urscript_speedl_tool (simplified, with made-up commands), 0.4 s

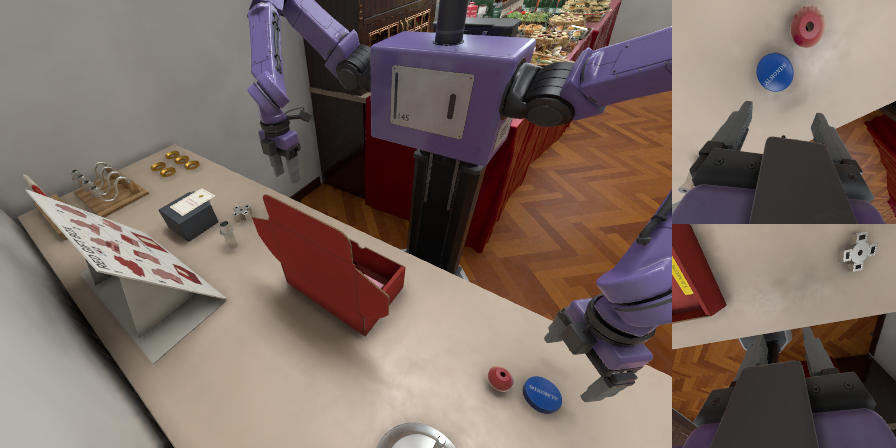R -171 441 706, 0 100 0, -78 0 63, 52. L 349 546 223, 0 100 0, -9 0 100, 86. Base. Camera 1393, -6 67 74, 100 9 0

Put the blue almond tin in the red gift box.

right: speedl(in_tool([-0.001, 0.000, -0.001, 0.00, 0.00, 0.00]), a=5)
right: rq_move(113)
left: speedl(in_tool([0.079, -0.040, 0.012, 0.00, 0.00, 0.00]), a=5)
left: rq_move(22)
set_base([0.000, 0.000, 0.000])
